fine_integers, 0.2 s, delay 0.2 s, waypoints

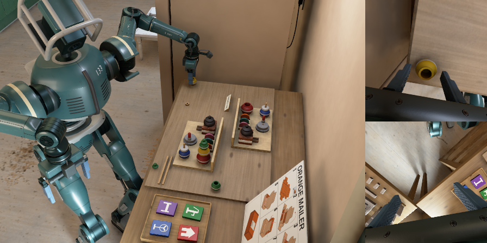R 392 -278 261, 0 0 -100, 0 100 0, 110. L 83 605 50, 0 0 -100, 50 -87 0, 62. Base. Camera 1112 -556 1088, -52 55 -65, 74 68 -2
39168,-27782,26092,-7,-31414,-15,11000,8275,60548,5005,30318,8043,13,6181,0,0,0

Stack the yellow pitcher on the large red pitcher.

39176,-27774,26139,-1,-31413,-11,11000,8276,60546,3805,30387,8100,44,6181,-16,23,-2
